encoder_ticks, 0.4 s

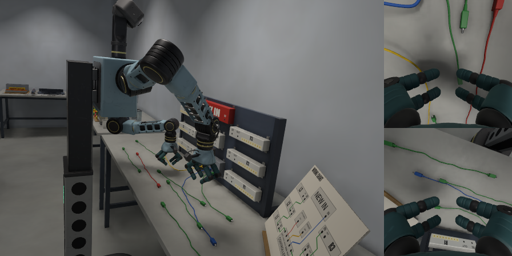R joints 16 110 -52 131 82 -50 -76, 286 -401 173, 2 2 -100, -30 96 1, 24, tips 19 -20 109, 19 20 109, -19 20 109, -19 -20 109. L joints 2 7 -37 105 6 -103 37, 342 68 57, 0 2 -100, -100 2 0, 24, tips 19 20 109, 19 -20 109, -19 -20 109, -19 20 109. Torso joints 805. Base. Camera -184 -1214 589, 44 87 -22, 90 -43 9
2232,3301,1451,3536,2985,1484,1185,24,19,-20,109,19,20,109,-19,20,109,-19,-20,109,2075,2127,1622,3239,2118,875,2473,24,19,20,109,19,-20,109,-19,-20,109,-19,20,109,805,0,0,2048

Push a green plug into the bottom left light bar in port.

2231,3299,1453,3534,2985,1483,1185,25,19,-20,109,19,21,109,-19,21,109,-19,-20,109,1997,2138,1649,3275,2085,901,2566,25,19,20,109,19,-21,109,-19,-20,109,-19,20,109,805,0,0,2048
